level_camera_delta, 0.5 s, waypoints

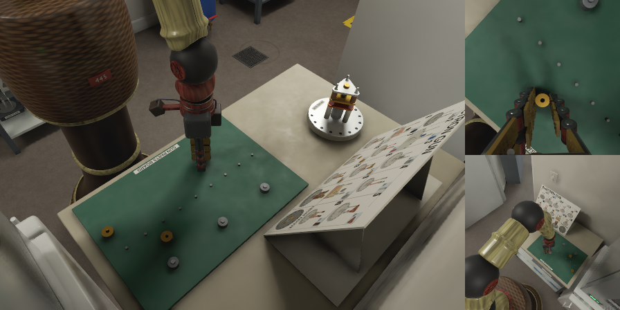R -59 630 493, -1 100 0, 6 0 -100, 22. Base. Camera 666, 2 78 63, 100 -2 0

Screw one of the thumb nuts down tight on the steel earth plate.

R517462506500488500478 B500500500
